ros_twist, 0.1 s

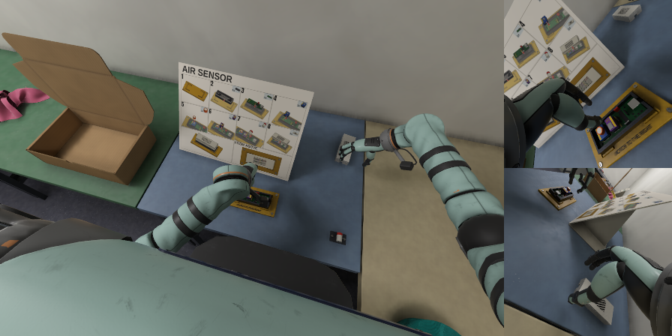R 520 -193 77, 0 0 -100, 12 99 0, 59, tips 13 4 105, 20 76 106, 5 76 105. L 350 108 74, 0 0 -100, -100 2 0, 15, tips 13 -20 105, 13 -59 105, 5 -37 62. Base. Head 16 59. Camera 60 18 682, 49 14 -86, 28 -96 0

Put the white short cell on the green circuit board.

right_twist: {linear: {x: 0.000, y: 0.000, z: 0.000}, angular: {x: 0.00, y: 0.00, z: 0.00}}
right_gripper: {position: 0.059}
right_thumb: {thumb_x: 0.000, thumb_y: 0.000, thumb_z: 0.000}
right_index: {index_x: 0.000, index_y: 0.000, index_z: 0.000}
right_middle: {middle_x: 0.000, middle_y: 0.000, middle_z: 0.000}
left_twist: {linear: {x: -0.037, y: -0.138, z: 0.011}, angular: {x: -0.28, y: 0.01, z: 0.00}}
left_gripper: {position: 0.025}
left_thumb: {thumb_x: 0.000, thumb_y: 0.020, thumb_z: 0.000}
left_index: {index_x: 0.000, index_y: -0.020, index_z: 0.000}
left_middle: {middle_x: 0.000, middle_y: 0.000, middle_z: 0.000}
cmd_vel: {linear: {x: 0.000, y: 0.000}, angular: {z: 0.00}}
head: {pan: 0.00, tilt: 0.00}
